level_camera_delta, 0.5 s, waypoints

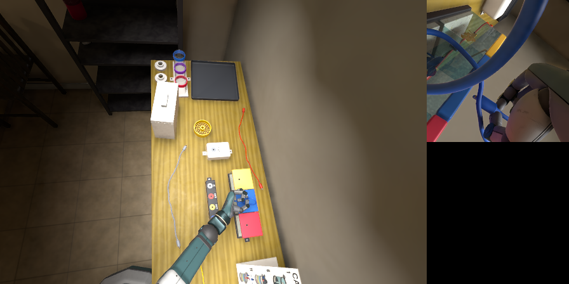R 280 869 122, 98 11 16, -15 -5 99, 0, tips 18 37 106, 19 52 107, 6 45 63. Base. Camera 1818, 13 91 39, 99 -14 0

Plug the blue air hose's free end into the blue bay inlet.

R500513500502500501501t502517490i503485490m500500500 B500500500
